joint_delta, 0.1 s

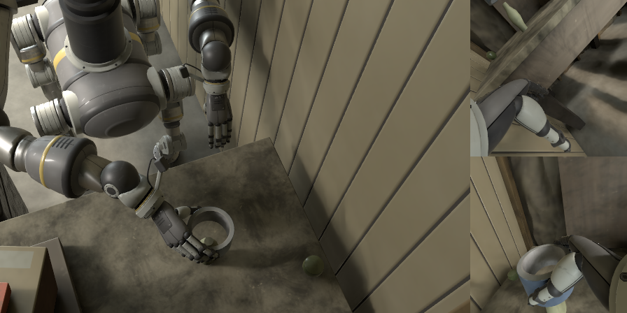R joints 90 25 -65 82 -138 32 -96, 815 36 957, 20 80 -57, 98 -13 15, 81, tips 12 -8 103, 18 96 99, 3 91 105, -11 88 102, -24 87 86. L joints 3 16 -3 132 16 -69 3, 469 182 707, 0 -5 -100, -98 21 -1, 81, tips 13 10 103, 18 -89 104, 3 -90 105, -11 -90 102, -24 -88 86. Torso joints 156. Camera 1224 -168 2163, -40 23 -89, 37 93 7

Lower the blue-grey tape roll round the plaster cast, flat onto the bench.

R476497502493478481507493t499521502i499487504m501486501r501495501l500500501 L499500500500500500500500t500500500
